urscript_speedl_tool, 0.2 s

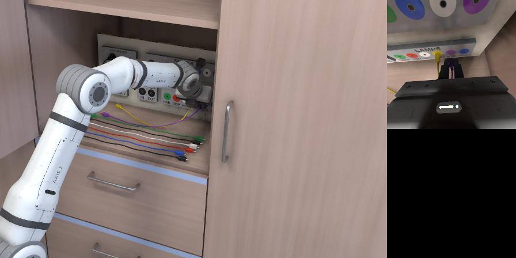R 54 575 1400, 28 67 69, 93 0 -37, 11. Base. Camera 655, 2 43 90, 100 -5 0

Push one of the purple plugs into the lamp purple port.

speedl(in_tool([0.004, 0.000, 0.001, 0.00, 0.00, 0.00]), a=5)
rq_move(255)
set_base([0.000, 0.000, 0.00])
